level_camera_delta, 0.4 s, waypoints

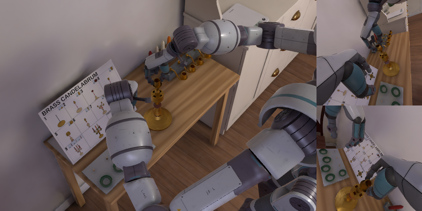R -15 1208 1069, 1 100 -1, -100 1 8, 7, tips 13 39 153, 33 76 155, 9 56 87. L -113 1177 901, 1 100 0, -2 0 -100, 44, tips 21 -26 153, 30 -90 154, 6 -90 154. Base. Camera 1485, 0 79 61, 100 1 0

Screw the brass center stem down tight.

R501499500500499501493t511499500i492498499m500500500 L500499500500499500501t500500500 B500500500
